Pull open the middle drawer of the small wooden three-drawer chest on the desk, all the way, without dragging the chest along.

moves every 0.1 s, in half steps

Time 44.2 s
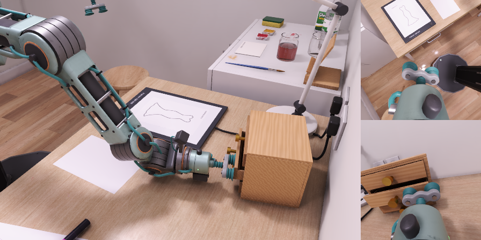C534 R530621383598500480480500402000e436555397 L424576529525587456405513471040e365500606

R469502508
R469502508
R469502508
R469502508
R469502508
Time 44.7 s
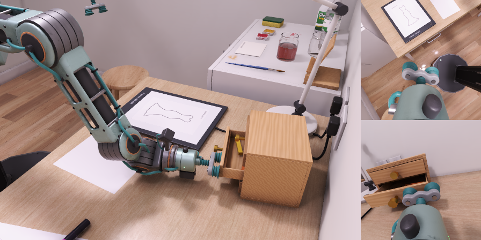C534 R522621385598500480480500402000e436551397 L424576529525587456405513471040e365500606

R469502508
R471502508
R473500507
R475500507
R479502507
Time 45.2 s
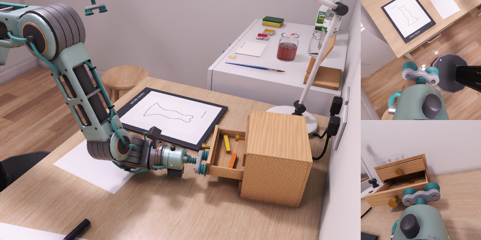C534 R514621386598500480480500402000e437549399 L424576529525587456405513471040e365500606

R483502506
R487500506
R490502503
R492502503
hold
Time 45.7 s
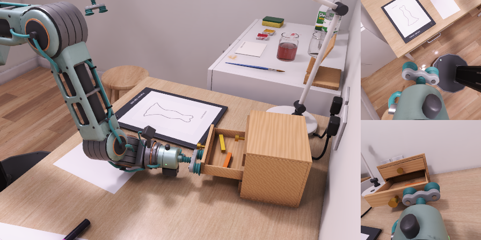C534 R512622387598499480480500402000e437548400 L424576529525587456405513471040e365500606

hold
hold
R496500500500502502530
hold
hold
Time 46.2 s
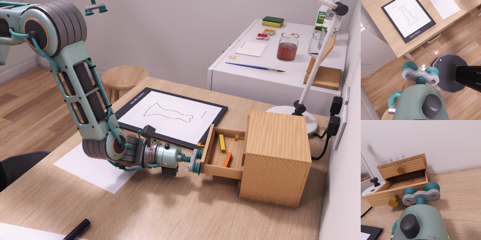C534 R511622388598500479479500402040e437548400 L424576529525587456405513471040e365500606

hold
hold
hold
R492498501500500504500
R480496504501500510500
R470488506504500520500
